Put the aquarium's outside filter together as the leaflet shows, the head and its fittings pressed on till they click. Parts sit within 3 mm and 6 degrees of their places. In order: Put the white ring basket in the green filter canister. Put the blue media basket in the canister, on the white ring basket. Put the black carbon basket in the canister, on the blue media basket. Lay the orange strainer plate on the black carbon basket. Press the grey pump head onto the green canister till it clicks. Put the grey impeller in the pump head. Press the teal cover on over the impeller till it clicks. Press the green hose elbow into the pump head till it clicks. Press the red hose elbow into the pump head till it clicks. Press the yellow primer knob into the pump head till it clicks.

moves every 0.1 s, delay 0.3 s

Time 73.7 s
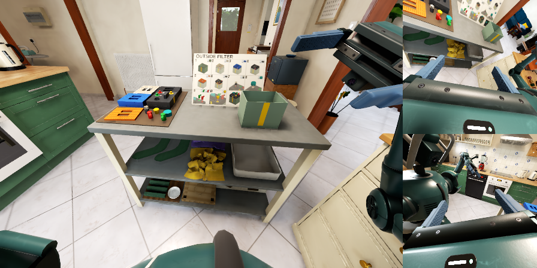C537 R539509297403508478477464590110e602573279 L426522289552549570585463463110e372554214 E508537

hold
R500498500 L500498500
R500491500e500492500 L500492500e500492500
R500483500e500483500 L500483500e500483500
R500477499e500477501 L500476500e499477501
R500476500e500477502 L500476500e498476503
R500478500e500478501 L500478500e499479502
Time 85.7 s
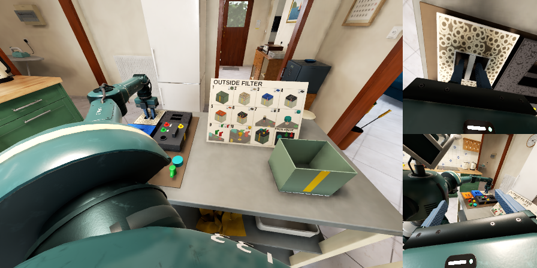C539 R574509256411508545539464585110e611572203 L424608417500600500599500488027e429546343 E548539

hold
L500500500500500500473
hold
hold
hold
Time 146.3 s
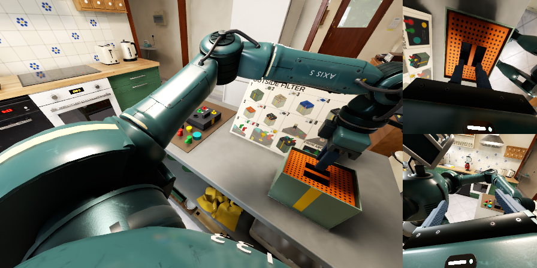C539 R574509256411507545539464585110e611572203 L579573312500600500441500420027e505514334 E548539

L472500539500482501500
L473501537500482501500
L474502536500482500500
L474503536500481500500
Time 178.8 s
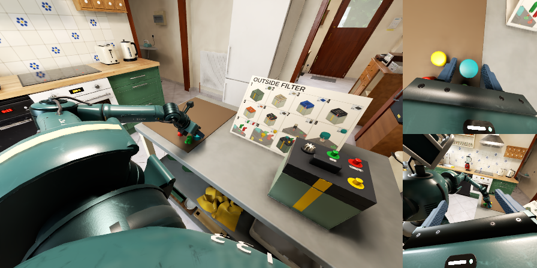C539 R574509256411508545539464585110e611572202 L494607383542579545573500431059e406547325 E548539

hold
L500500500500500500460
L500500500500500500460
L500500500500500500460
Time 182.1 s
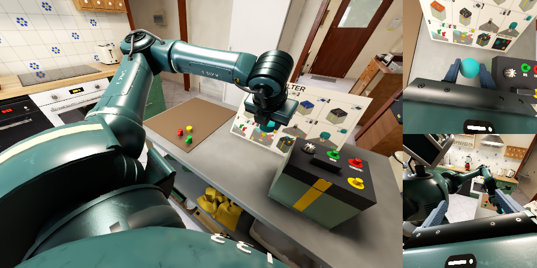C539 R574509256411508545539464585110e611572203 L557559336541579545574500432043e468513346 E548539

L536504472e544495484
L525513482
L512517491
L504512497
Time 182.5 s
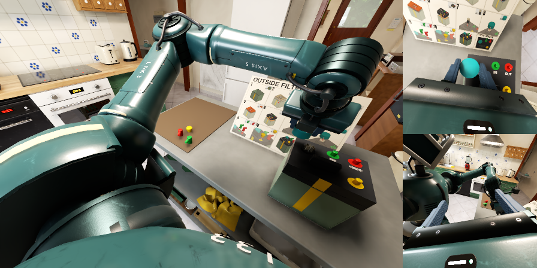C539 R574509256411508545539464585110e611572203 L574556323541579545574501433043e489507340 E548539

L501505499499500500500
L500500500
hold
hold
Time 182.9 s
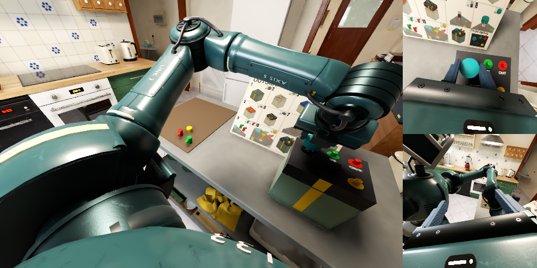C539 R574509256411508545539464585110e611573202 L577561320541579545574500432043e494509338 E548539

hold
L499503501
L499507501
L500509500
L500508500
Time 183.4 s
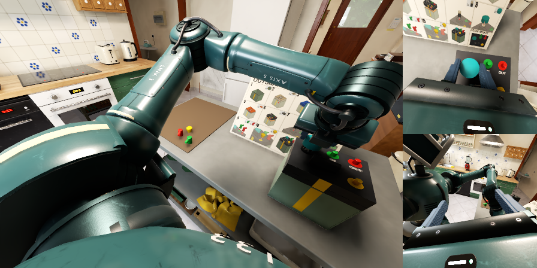C539 R574509256411508545539464585110e611573202 L577562320541579545574500433043e494510339 E548539

L500507500
L499506500
L500504500
hold
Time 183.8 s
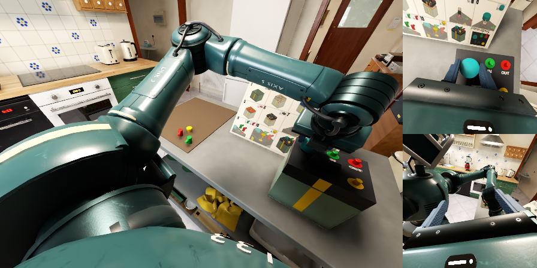C539 R574509256411508545539464585110e611573202 L577565320541579545574500433043e494511339 E548539

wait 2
L501503501
L502503502
L500502503
L497502502
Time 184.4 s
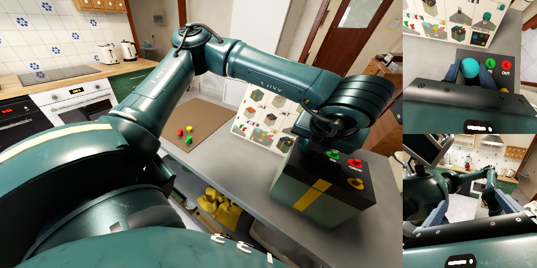C539 R574509256411508545539464585110e611573202 L577565321541579545574500433043e494511339 E548539

L496502501
L496502499
L498502498
L500502497
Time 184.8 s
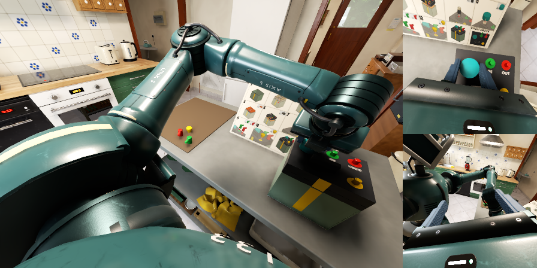C539 R574509256411507545539464585110e611573203 L577565321542579545574499432043e494512340 E548539

L502501498
L503501500
L502500502
L501500503
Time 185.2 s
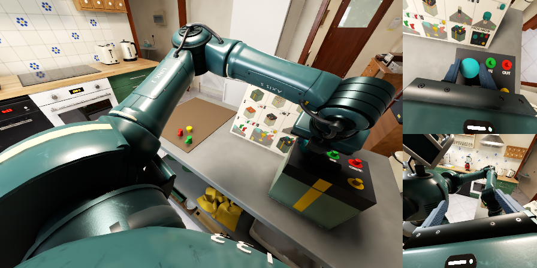C539 R574509256411508545539464585110e611572202 L577566320541579545574500433043e495512339 E548539

L500500502
L499500500
hold
hold
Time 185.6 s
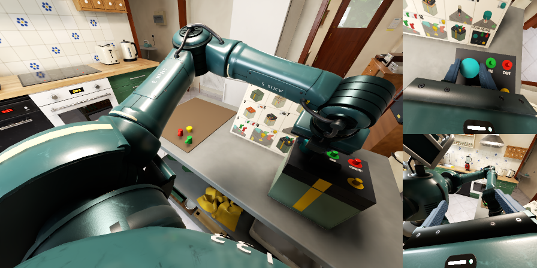C539 R574509256411508545539464585110e611573202 L577566321541580545574500432043e495512340 E548539

hold
L500504500
L499508500
L499512499
L499517499
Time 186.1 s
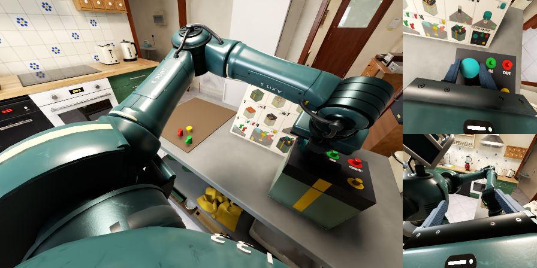C539 R574509256411508545539464585110e611573202 L577566320541579545574500433043e495512340 E548539

L499520500
L499523500
L499524499
Le503505500
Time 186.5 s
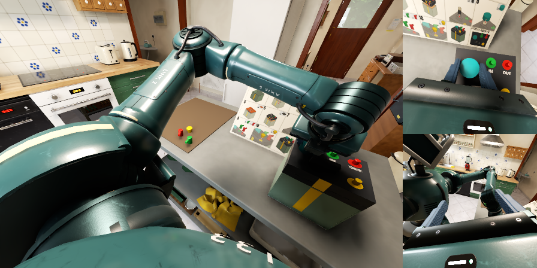C539 R574509256411508545539464585110e612573203 L577566321543577547574499433043e495513340 E548539

hold
hold
L499516500
L499510500
